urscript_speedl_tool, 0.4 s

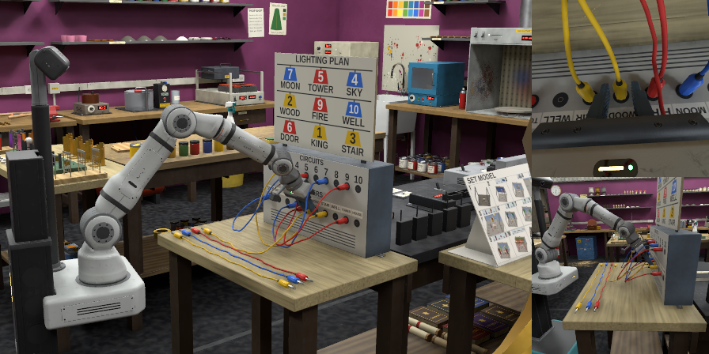R 153 620 2265, 45 82 36, -63 0 78, 30. Base. Camera 1587, 0 22 98, 100 0 0

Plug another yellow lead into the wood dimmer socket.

speedl(in_tool([-0.001, 0.001, -0.073, 0.00, 0.00, 0.00]), a=5)
rq_move(185)
set_base([0.000, 0.000, 0.000])
